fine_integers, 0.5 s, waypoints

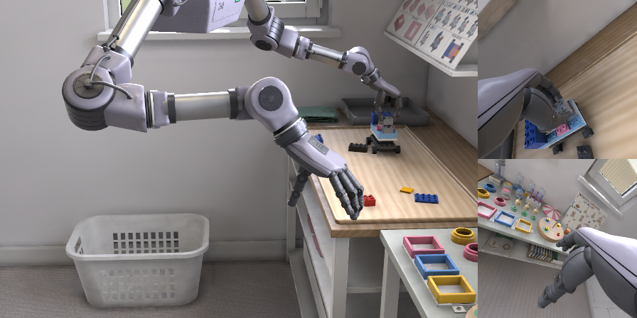R 397 -406 254, 0 0 -100, 100 0 0, 96, tips 15 -12 123, 26 105 124, 5 106 125, -16 106 122, -40 102 103. L 421 640 134, 1 0 -100, -95 -32 -1, 25, tips 16 -25 124, 22 -66 125, 5 -65 125, -12 -43 55, -28 -40 51. Base. Camera 582 -1480 732, -29 90 -34, 95 31 -1
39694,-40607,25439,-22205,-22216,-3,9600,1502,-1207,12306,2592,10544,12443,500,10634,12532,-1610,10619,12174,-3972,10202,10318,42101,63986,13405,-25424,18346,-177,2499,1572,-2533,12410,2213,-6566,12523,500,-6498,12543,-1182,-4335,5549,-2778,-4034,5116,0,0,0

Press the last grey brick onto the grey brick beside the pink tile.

39687,-40627,25446,-22205,-22218,-1,9600,1499,-1201,12307,2592,10539,12445,500,10631,12533,-1610,10615,12175,-3972,10200,10320,42282,63759,12714,-25211,18449,-264,1014,2091,-6556,10690,2013,-4469,11725,500,-4340,11532,-1174,-4343,5552,-2759,-4045,5118,-6,10,0
